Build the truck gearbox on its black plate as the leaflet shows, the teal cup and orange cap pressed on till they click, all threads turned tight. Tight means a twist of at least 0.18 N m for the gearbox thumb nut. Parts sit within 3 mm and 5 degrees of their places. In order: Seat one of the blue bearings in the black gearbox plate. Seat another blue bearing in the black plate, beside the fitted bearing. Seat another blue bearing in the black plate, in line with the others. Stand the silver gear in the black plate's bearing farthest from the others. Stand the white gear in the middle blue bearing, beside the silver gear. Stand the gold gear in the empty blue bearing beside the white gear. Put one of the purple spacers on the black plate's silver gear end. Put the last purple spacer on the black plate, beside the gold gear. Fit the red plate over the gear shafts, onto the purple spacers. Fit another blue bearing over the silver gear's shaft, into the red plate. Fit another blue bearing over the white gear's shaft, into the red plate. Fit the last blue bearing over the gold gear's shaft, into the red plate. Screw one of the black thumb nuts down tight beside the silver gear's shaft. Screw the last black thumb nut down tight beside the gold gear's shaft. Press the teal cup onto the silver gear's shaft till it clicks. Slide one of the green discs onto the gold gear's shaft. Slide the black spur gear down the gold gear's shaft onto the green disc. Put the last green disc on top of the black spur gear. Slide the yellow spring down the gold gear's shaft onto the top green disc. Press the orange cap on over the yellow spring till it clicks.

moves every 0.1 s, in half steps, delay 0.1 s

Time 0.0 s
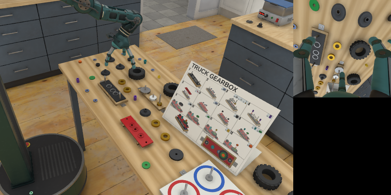C539 R476683545500600500591500540148t500416653i573542653m427542653e435600530

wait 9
R500500500500498500500
R504502500500490498500t500506500i495497500m505497500
R506504500502480496500t500512500i490494500m510494500
R508504498502470496500t500511500i490494500m510494500
R506504496500464496500t500509500i491495500m509495500
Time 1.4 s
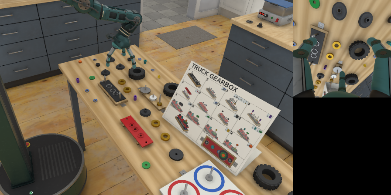C539 R477683545502600501587498549134t500425653i565538653m435538653e434601531

R506502496500460496500t500506500i491495500m509495500
R500504496500460498500t500505500i491495500m509495500
R500502494498460498500t500505500i491495500m509495500
R496502492498460500500t500507500i491495500m509495500
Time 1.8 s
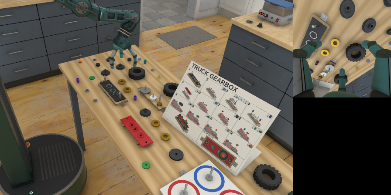C539 R478684544503600502573496569114t500433653i555532653m445532653e431605531

R494502490498462502500t500508500i490494500m510494500
R492502490498462502500t500508500i490494500m510494500
R490502488496462504500t500508500i490494498m510494498
R489502484496462504500t500508500i490494493m510494493
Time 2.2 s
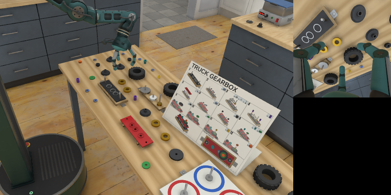C539 R477684542502600501548498588087t500443653i543525653m457525653e425612531

R491504482498462502500t500508499i490494488m510494488
R493506476500464500500t500509499i489494486m511494486
R492506456500470500500t500512493i490494491m510494491
R484506431500478500500t500512489i491495495m509495495
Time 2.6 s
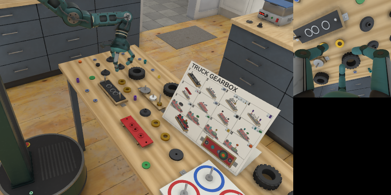C539 R475685538500600500526500597061t500452652i530517641m470517641e420616529

R473508409t500511486i492496498m508496498
R464512397500502500500t500511490i495497499m505497499
R452522398500514500500t500509495
R443532408498522500500t500507499
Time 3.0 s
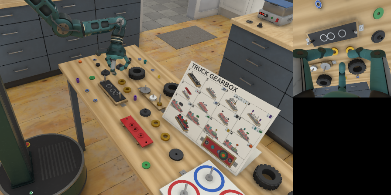C539 R469687518500600501518499598034t500470637i520512636m480512636e408628516

R435542418498522500500t500505500
R431546426498518500500t500496502
R430548438500502500500t500503500
R438542450500486500500
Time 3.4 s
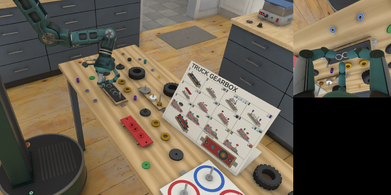C539 R456696502500600500531500595032t500473638i519511636m481511636e394634509

R453530464500480500500
R473518477498486500500
R488510490498492500500
hold
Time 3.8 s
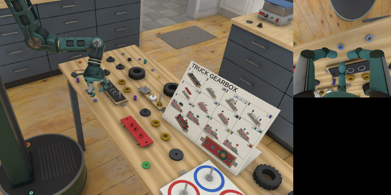C539 R447701495500600500521500598028t500478637i519511636m481511636e386636507

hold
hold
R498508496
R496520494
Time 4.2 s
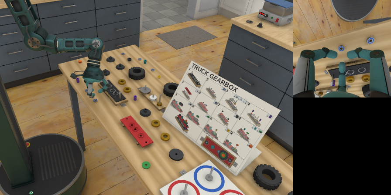C539 R447702495500600500520500598028t500478637i519511636m481511636e385636507

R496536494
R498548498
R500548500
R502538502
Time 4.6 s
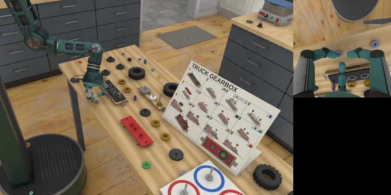C539 R446708494500600500520500598028t500478637i519511636m481511636e386636507

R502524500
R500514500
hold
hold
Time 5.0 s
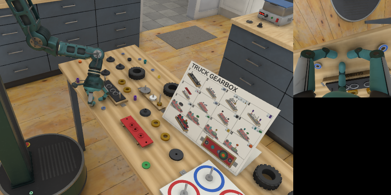C539 R447714494500600500520500598028t500478636i519511636m481511636e388636507

R500492500m500500501
R500478500i500500501
R500458500500496500500
R498446500500494500500
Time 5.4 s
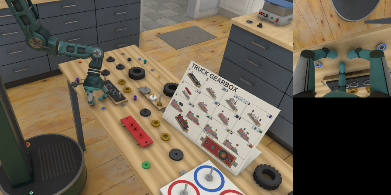C539 R447711494500600500520500598028t500478637i519511637m481511637e386636507

R498452502500492500500
R498466500500494500500
R500482500500496500500
R502494500
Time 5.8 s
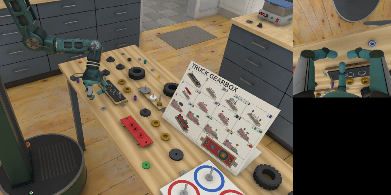C539 R446703494500600500515500599028t500478637i519511637m481511637e384636507

hold
hold
R506498492500502500500
R515496485500504500500
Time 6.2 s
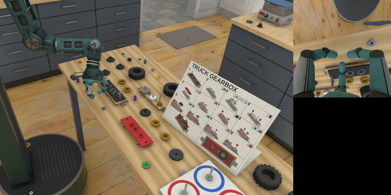C539 R447702494500600500515500599028t500478637i519511637m481511637e384636507

R527496469500508500500
R538496455500512500500
R544498448500514500500
R544502450500514500500
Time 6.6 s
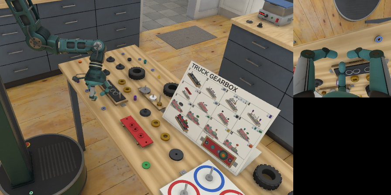C539 R452702488500600500520500598028t500478637i519511637m481511637e390635505

R533504461500510500500
R521504475500506500500
hold
hold
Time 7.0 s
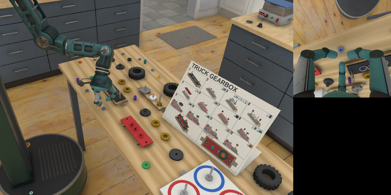C539 R459702480500600501527499596028t500478637i519511637m481511637e399632503

hold
R500500500
hold
R502508500
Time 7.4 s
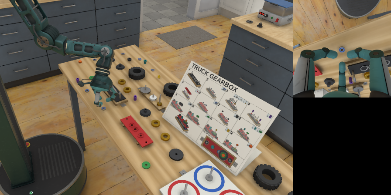C539 R459702480500600500527500596028t500478637i519511637m481511637e399632502

R500518500
R500534500
R500544500
R502544500
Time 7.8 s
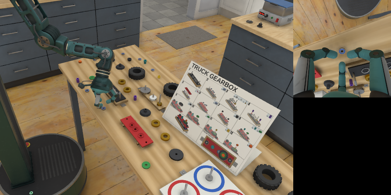C539 R459706479500600500527500596028t500478637i519511637m481511637e400632502

R500538500
R500524500
R500514500
R500506500
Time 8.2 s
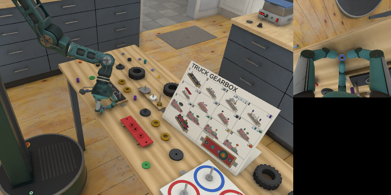C539 R459714479500600500527500596028t500478637i519511637m481511637e404630502

hold
hold
R498500500t500505500i496497500m504497500
R498498500
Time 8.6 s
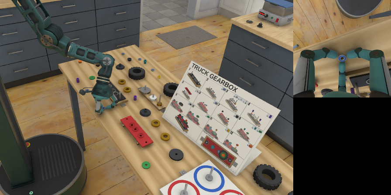C539 R459714479500600500527500596028t500478636i519511637m481511636e403630502

R498496500i495497500m504497500
R500494500t500504500i495497500m505497500
Rt500501498i496498497m504498497
Rt500507494i489494491m511494491
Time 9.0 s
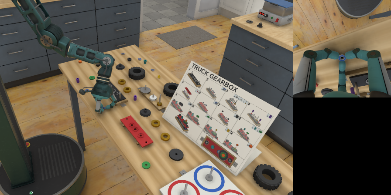C539 R459713479500600500527500596018t500483637i515509637m485509637e403631502

Rt500505496i493496494m508495494
R500500500i493496495
Rt500506496i492495494m508495494
R498496500
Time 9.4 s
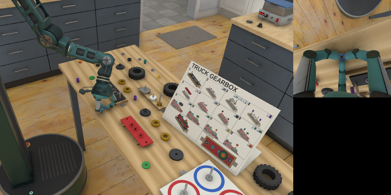C539 R459713479500600500527500596016t500483636i514508636m486508636e403631502

R498486500t500507495i491494493m509494493
R500476502
R502466510500498500500t500508495i490494492m510493492
R501460522500494500500i489493491m511493491
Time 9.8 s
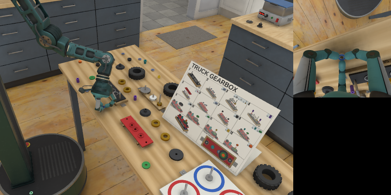C539 R459711479500600500527500596016t500483636i514508636m486508636e402631502

R503462540500490500500t500509494i489493491m512493491
R502468558500486500500i488492490m512492490
R505476580500480500500t500510493i487492490m513492490
R505486596500474500500i487492489m513491489
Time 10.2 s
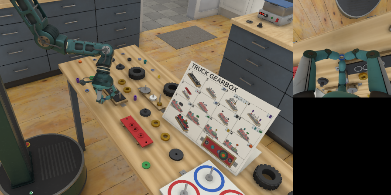C539 R459703487500600500521500598016t500483636i514508636m486508636e398633505

R506496604500472500500t500511492i486491488m514491488
R504506604500474500500
R505512592502476500500t500512491i485490487m515490487
R505516578502480500500i485490487m516490486
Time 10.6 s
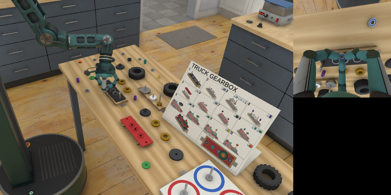C539 R460702507500600499503501600016t500483636i514508636m486508636e397633512

R502514552502486500500t500513491i484490486m516489486
R503508530502492500500t500513490i483489485m517489485
R502504514t500514490i483489485m517489485
R502502506500498500500i483489484m518488484
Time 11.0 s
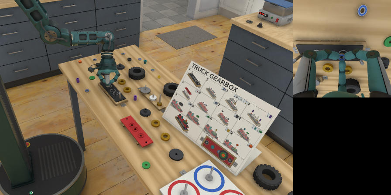C539 R461704520500600500492500600016t500483636i514508636m486508636e399632516

Ri483489484m518488484
R500500500i483489484m518488484
Ri483488484m518488484
Ri483488484m517488484
Ri483488484m517488484
R498504500t500514489i483488484m517488484
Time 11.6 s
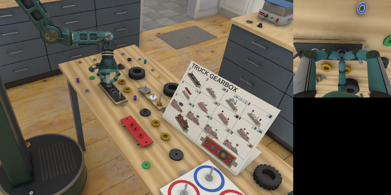C539 R461705520500600500491500600016t500483636i514508636m486508636e399632516

R498508500i483488484m517488484
R500512500i483488484m517488484
R502512500500498500500i483488484m517488484
R502510500500488500500i483488484m517488484
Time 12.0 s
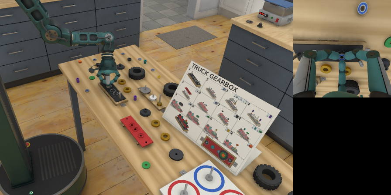C539 R461707520500600500491500600016t500483636i514508636m486508636e399631516

R500506500500478500500i483488484m517488484
R500506500500476500500i483488484m517488484
R498506500500484500500i483488484m517488484
R500506500500496500500i483488484m517488484
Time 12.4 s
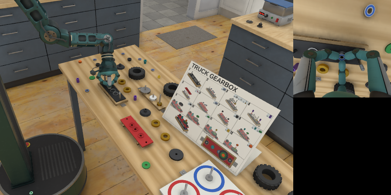C539 R461708520500600500478500597016t500483636i514508636m486508636e398632516

R500508500500508500500i483488485m517488484
R500510500500520500500i483488485m517488484
R500512500500526500500i483488485m517487484
R500510500500520500500i483488485m517487485
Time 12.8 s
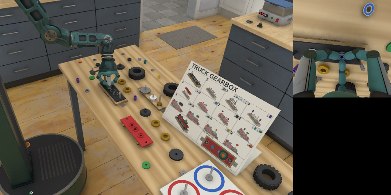C539 R461708520500600500485500599016t500483636i514508636m486508636e399632516

Rt500514490i483488485m517487484
Ri483488485m517487484
Ri483488485m517487484
Rt500511493i487490489m513490489
Rt500504498i495496497m505496497
R498506500t500499500i500500501m500500501
R498504500t500498500i501501500m499501500
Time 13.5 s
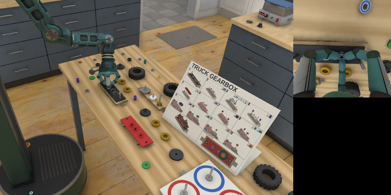C539 R461708520501600500490501600016t500483635i514508636m486508636e400631517

R500502500t500497500i502501500m498501500
R500498500t500497500i503502500m497502500
R500494500t500497500i503502500m496502500
R498484500502500500500i503502500
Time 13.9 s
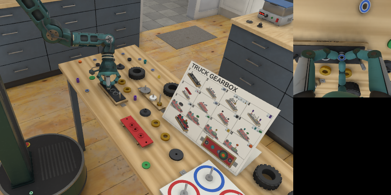C539 R461708520500600500491500600023t500479635i517510636m483510636e400631517

R494472498502496500500t500498501m498501501
R478458495500488500500t500499501i502501501
R460450491500478500500m499501501
R444450488500468500500
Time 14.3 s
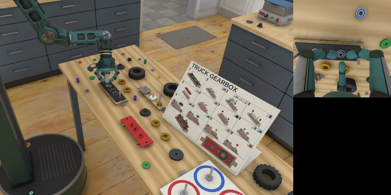C539 R458702520500600500485500599027t500478636i519511636m481511636e396633515

R434458486500462500500
R431482484500460500500
R431508484500460500500
R432528486500462502500
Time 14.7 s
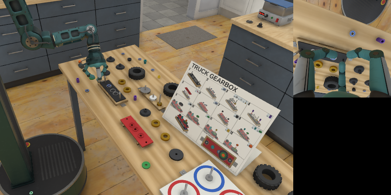C539 R445695517501600500460500592028t500478636i519511636m481511637e379637509

R438534488500464502500
R452530490500472500500
R468520493500482500500
R486510496500492500500
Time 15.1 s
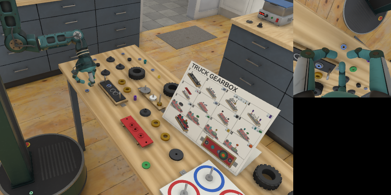C539 R434701514500600500440500580028t500478636i519511636m481511637e364638503

hold
hold
hold
R500510500
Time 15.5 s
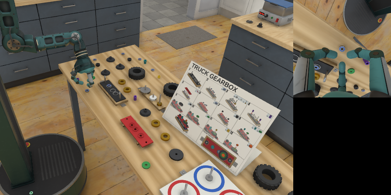C539 R433702514500600500439500579028t500478636i519511636m481511637e362638502

R498520500
R498536498
R500544498
R502544498
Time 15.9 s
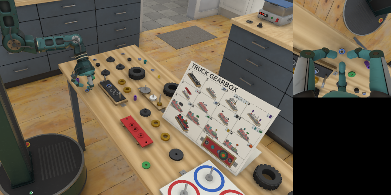C539 R433707514500600500439500579028t500478636i519511636m481511637e362638503

R502538500
R500526500
R498514500
R500506500
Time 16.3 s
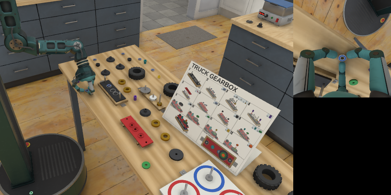C539 R433714514500600500439500579028t500478636i519511636m481511636e364638503

hold
hold
R500500500t500503500i498499500m502499500
R500498500t500505500i496498500m504498500
R500496500
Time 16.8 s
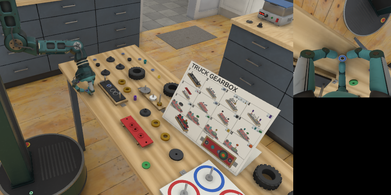C539 R433714514500600500439500579025t500479636i518511636m482511636e364638503

R498494500t500504500i496498500m504498500
R498496500t500503500i496498500m504498500
Rt500503500i496498500m504498500
Rt500501498i496498497m504498497
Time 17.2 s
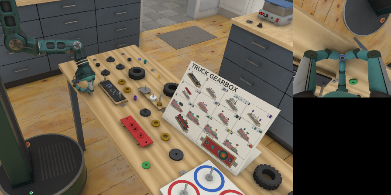C539 R433713514500600500439500579017t500484636i515509637m485509637e363638503

Rt500502498
R500500500
R502496500i496498497m504498497
R500486500t500503498i495497497m505497497
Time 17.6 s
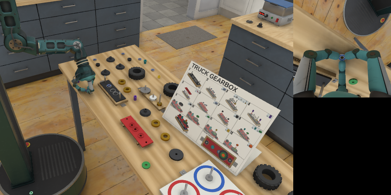C539 R433713514500600500439500579016t500484636i514508636m486508636e363638503

R502474500
R510464498500494500500t500504497i494496496m506496496
R524460499500488500500
R542460497500480500500t500505497i493496495m507496495
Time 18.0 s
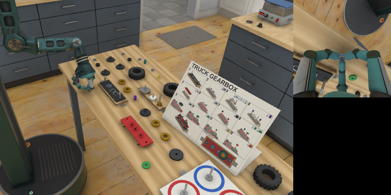C539 R434709514500600500438500578016t500484636i514508636m486508636e363638503

R560466494500474500500i492495494m508495494
R572472493500468500500t500506496
R576476493500464498500i491494494m509494494
R576488495500462498500t500507495i490494493m510494493
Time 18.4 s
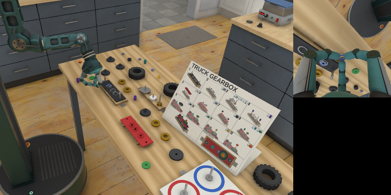C539 R445701513500600500425499566016t500484636i514508636m486508636e369638505

R574502495498462500500
R570516494498464500500t500508495i489493492m511493492
R564524494500468498500t500509494i488493491m512493491
R546522496502478498500
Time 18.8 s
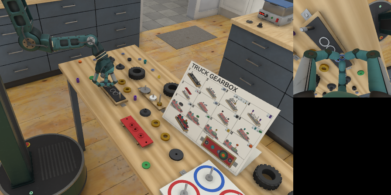C539 R462702511500600500409500541016t500484636i514508636m486508636e382637508

R528514497500486498500i487492490m513492490
R514506498500492500500t500510493i486492489m514492489
hold
Rt500511492i485491488m515491488
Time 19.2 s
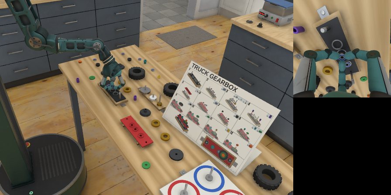C539 R467705511500600500405500533016t500484636i514508636m486508636e386636508

hold
R500500500t500512492i484490487m516490487
hold
Rt500513491i483489486m517489486
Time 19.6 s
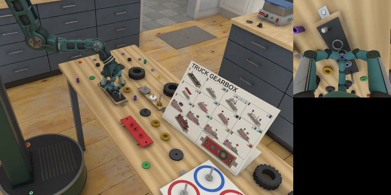C539 R467705511500600500405500533016t500484636i514508636m486508636e386636508

R500504500t500513490i483489485m518489485
R500508500t500514489i482489484m518489484
R500510500i481488483m519488483
R500512500500502498500
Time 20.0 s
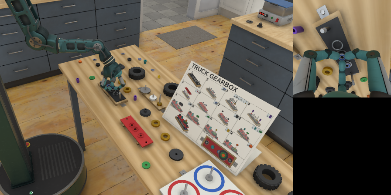C539 R467706511500600500405500533016t500484636i514508636m486508636e386636508

R502510500500512498500
R500508500500522500500
R500504500500522500500
R500506500500516500500
